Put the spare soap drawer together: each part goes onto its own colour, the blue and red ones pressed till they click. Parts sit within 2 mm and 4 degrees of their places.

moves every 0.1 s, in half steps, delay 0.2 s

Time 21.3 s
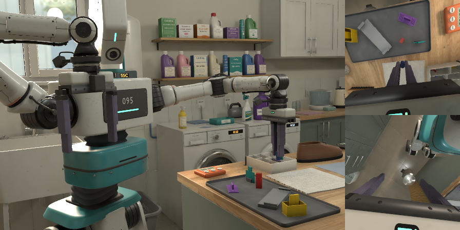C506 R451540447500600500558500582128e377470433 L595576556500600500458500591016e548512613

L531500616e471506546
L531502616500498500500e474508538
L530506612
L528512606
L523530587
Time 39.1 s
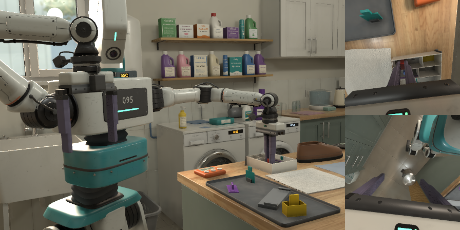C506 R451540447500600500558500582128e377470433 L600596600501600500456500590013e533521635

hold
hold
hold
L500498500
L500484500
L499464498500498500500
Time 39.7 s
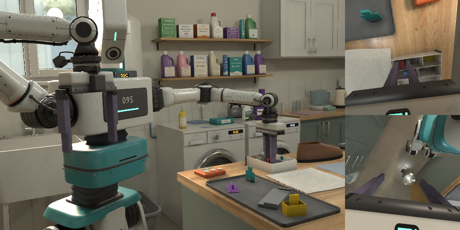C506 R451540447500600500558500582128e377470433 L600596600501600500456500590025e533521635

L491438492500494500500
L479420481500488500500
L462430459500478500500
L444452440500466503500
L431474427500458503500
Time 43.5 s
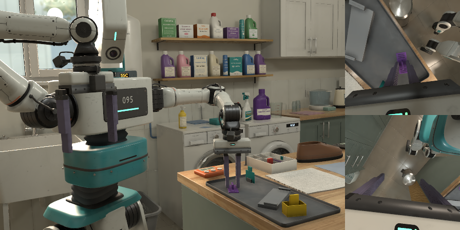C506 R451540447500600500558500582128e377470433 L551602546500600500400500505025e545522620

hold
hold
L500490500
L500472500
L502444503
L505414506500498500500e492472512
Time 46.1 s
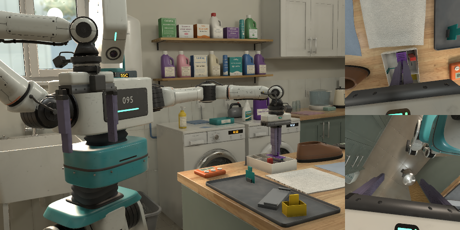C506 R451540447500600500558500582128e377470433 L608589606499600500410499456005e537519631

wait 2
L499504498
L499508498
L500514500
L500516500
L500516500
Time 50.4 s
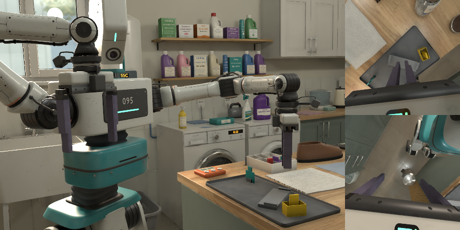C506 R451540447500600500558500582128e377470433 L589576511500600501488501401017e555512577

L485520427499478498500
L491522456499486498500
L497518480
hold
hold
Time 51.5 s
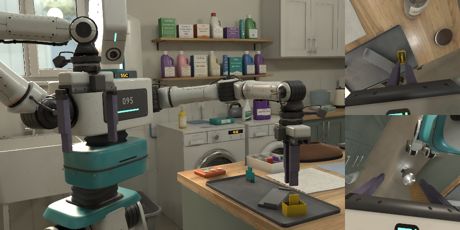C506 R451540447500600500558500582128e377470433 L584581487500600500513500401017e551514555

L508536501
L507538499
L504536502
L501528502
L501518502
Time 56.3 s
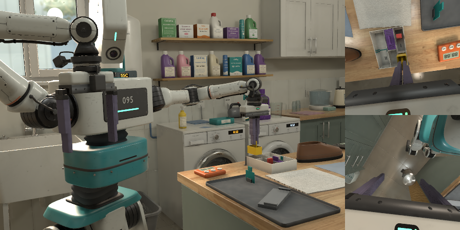C506 R451540447500600500558500582128e377470433 L589580623500600500410500456005e518524646

L500500500
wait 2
L500502500
L500506500
L500510500
L500514500
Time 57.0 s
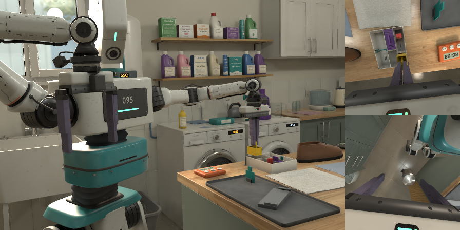C506 R451540447500600500558500582128e377470433 L589580623500600500410500456005e518524646

L500514500
L500512500
L500508500
L500506500
hold
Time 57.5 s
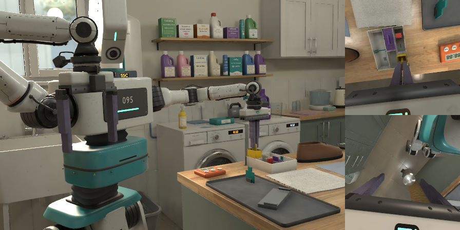C506 R451540447500600500558500582128e377470433 L589583623500600500410500456005e518524647

hold
L500500500
hold
L500502500
L500508500
L500518500
L500528500
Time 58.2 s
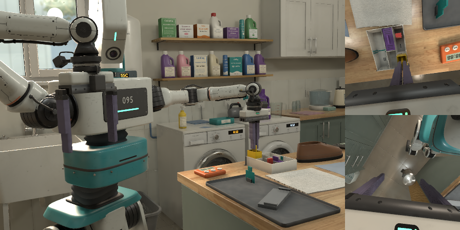C506 R451540447500600500558500582128e377470433 L589585623500600500410500456005e518524647

L500534500
L500530500
L500522500
L500514500
L500508500
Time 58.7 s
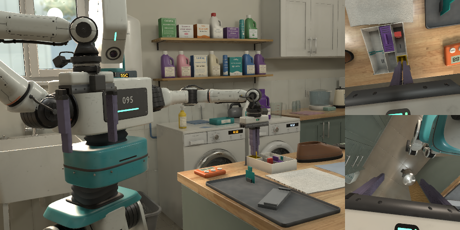C506 R451540447500600500558500582128e377470433 L589592623500600500410500456005e518524647

hold
L500502500
hold
hold
hold
L500502500500500500512
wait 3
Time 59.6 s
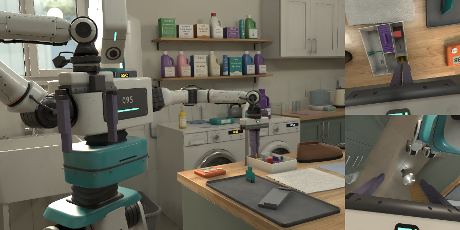C506 R451540447500600500558500582128e377470433 L589594623500600500410500456005e518524647

hold
hold
L500490500
L499472498
L496448488
L492428473
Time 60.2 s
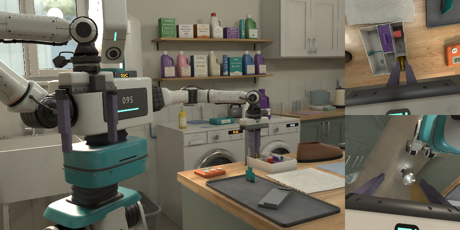C506 R451540447500600500558500582128e377470433 L589593623500600500410500456017e518524647

L483430447500502500500
L474450416
L466472394
L462490385500502503500
L461500383
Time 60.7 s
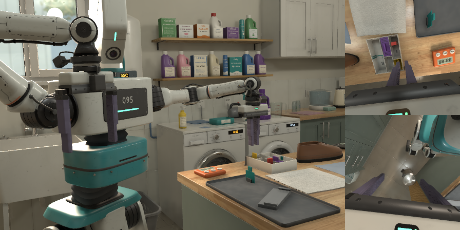C506 R451540447500600500558500582128e377470433 L585577611501600500410501457017e519523646

L461502380498502501500
L463506386
L466516399
Re500500500 L474522426e532486469
L485522456
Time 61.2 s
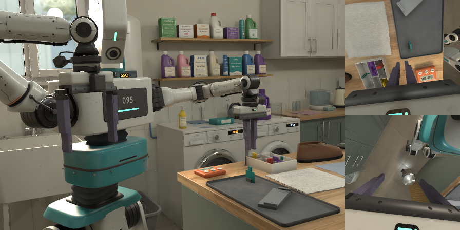C506 R451540447500600500558500582128e377470433 L575576579500600501409501458017e530520638

L494514479
L497510492
hold
hold
hold
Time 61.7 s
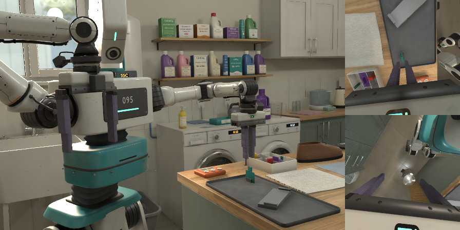C506 R451540447500600500558500582128e377470433 L570581568500600500409500458017e535518633

hold
L502506499500502500509
L503516495
L504528492
L504536492
L503538495
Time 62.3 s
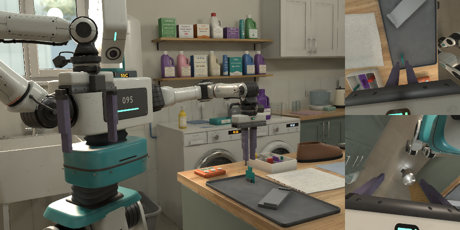C506 R451540447500600500558500582128e377470433 L571584567500600500409500459026e535518633

L502536499
L500528500
L500518500
L500508500
hold
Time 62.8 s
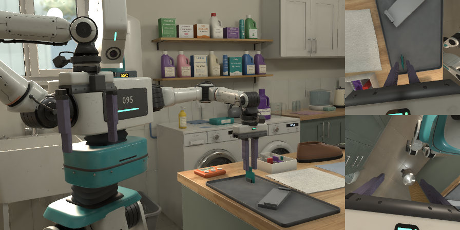C506 R451540447500600500558500582128e377470433 L571593566500600500409500459026e536520632

hold
hold
hold
L500500500500500500474
hold
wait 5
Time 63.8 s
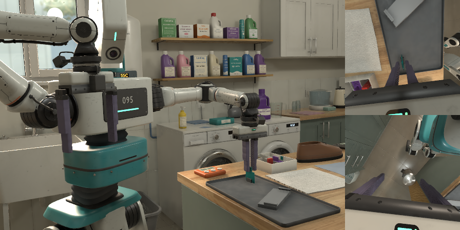C506 R451540447500600500558500582128e377470433 L571593566500600500409500459009e536520632

hold
L500490500
L500474500
L501446502
L504418505500504500500
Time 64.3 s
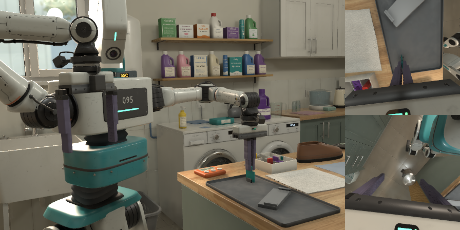C506 R451540447500600500558500582128e377470433 L571592566500600500409500459005e536520632

L512408516500514500500
L526414533502528499500
L541438554503542500500
L555466572501556502500
L564488580500564500500
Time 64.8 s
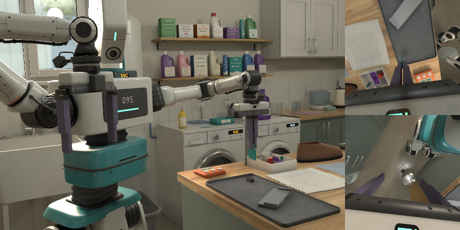C506 R451540447500600500558500582128e377470433 L576570571501600500404501474005e535517633

L566498583502568499500
L567500584502570499500
L566502586502570499500
L566502586502570499500
L567500584502568496500e512490486
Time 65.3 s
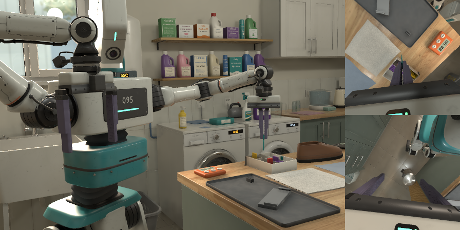C506 R451540447500600500558500582128e377470433 L593567593499600499406500534005e533518635

L566506580502566496500e518486481
L564514577503564498500
L552530566502554499500
L539550546502540499500
L524554527503524498500
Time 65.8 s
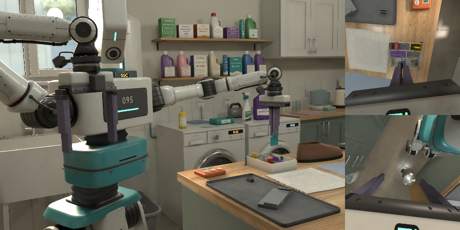C506 R451540447500600500558500582128e377470433 L610569615499600499443500582005e537516630

L512542511
L504524502500502497500
L500510500
hold
hold
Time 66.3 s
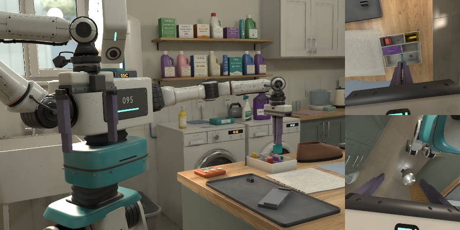C506 R451540447500600500558500582128e377470433 L614580621500600500456500590005e540517627

L500500500
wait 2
L500504500
L500508500
L500510500501500502500
L500512500
L500514500
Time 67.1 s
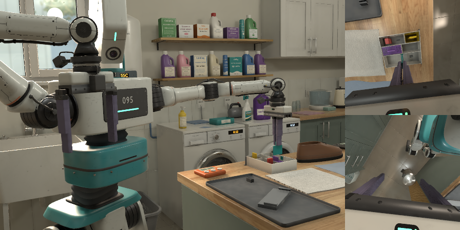C506 R451540447500600500558500582128e377470433 L614581621500600500456500590005e539518628

L501512502
L501510502
L500506500
hold
hold
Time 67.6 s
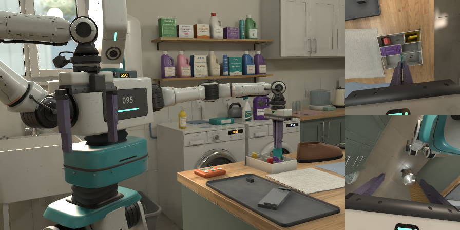C506 R451540447500600500558500582128e377470433 L614584621500600500456500590005e540518627

L500510500
L500520500
L500528500
L500534500
L500530500
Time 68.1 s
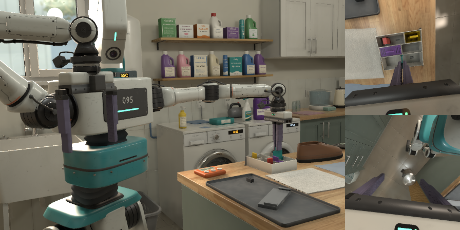C506 R451540447500600500558500582128e377470433 L614587621500600500456500590005e540519627

L500522500
L500514500
L500508500
hold
hold
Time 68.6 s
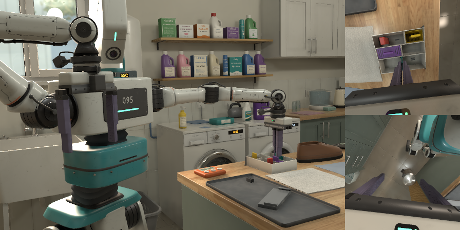C506 R451540447500600500558500582128e377470433 L614594621500600500456500590005e540521627

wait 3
L500504500500500500540
L500504500500500500540
L500504500500500500540
L500504500500500500540
L500500500500500500540
L500498500500500500540
L502498499500500500539
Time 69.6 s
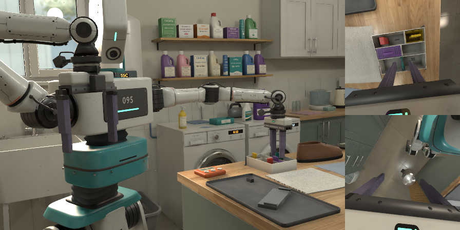C506 R451540447500600500558500582128e377470433 L614594621500600500456500590045e540521627

L502500499
hold
hold
L500490500
L500472500
